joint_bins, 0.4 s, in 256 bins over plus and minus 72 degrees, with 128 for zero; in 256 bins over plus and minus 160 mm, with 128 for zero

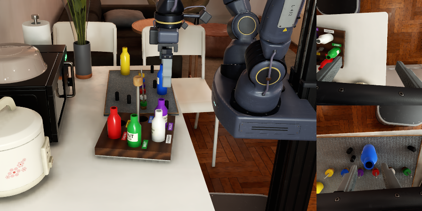R joints -2 20 -17 120 -23 38 -5, 369 -289 912, 0 0 -100, -17 99 0, 48. L joints 0 -2 -16 99 -20 78 -12, 349 382 1110, 0 0 -100, 0 100 0, 110. Torso joints 529. Base. Camera 349 1308 1474, 2 -90 -44, -100 -3 2

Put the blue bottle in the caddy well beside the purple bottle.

131 136 127 129 127 118 129 112 128 128 128 128 128 128 128 255 128 128 128 128
